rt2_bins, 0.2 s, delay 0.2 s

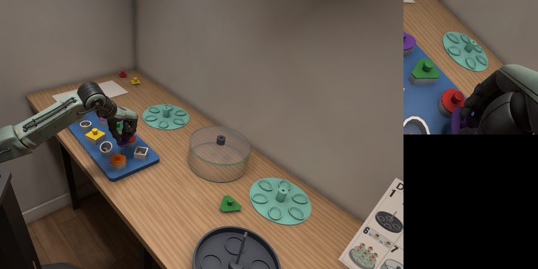R 284 -381 102, 0 -1 -100, 67 -74 0, 11, tips 19 42 148, 31 73 150, 8 71 150, -14 51 67. Base. Camera -680 -408 812, 78 -23 -58, -21 -97 10

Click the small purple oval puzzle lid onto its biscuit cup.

0 131 145 122 128 128 143 255 128 128 128 128 128 128 128 128 128 128 128 128 128 128 128
